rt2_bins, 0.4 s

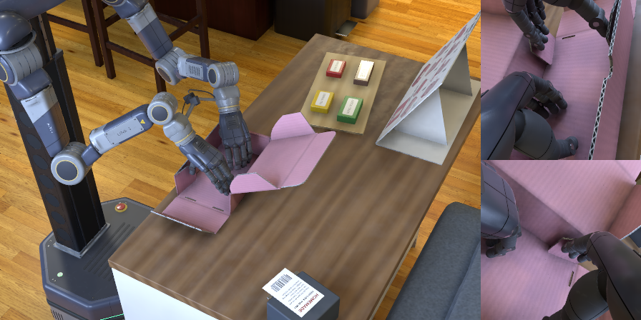R 542 -88 53, 0 0 -100, 100 1 0, 96, tips 17 -12 123, 21 106 124, 4 106 125, -13 107 122, -28 104 102. L 531 31 17, 1 0 -100, -66 75 0, 40, tips 15 -19 124, 21 -74 125, 4 -75 125, -12 -75 122, -27 -77 109. Base. Camera 1286 -1171 1320, -38 63 -68, 87 48 -4

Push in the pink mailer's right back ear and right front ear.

0 128 128 128 128 128 128 0 128 128 128 128 128 128 128 128 128 128 128 128 128 128 128 128 128 128 128 128 128 152 128 128 128 127 128 128 128 129 128 128 128 128 128 128 128 128 128 128
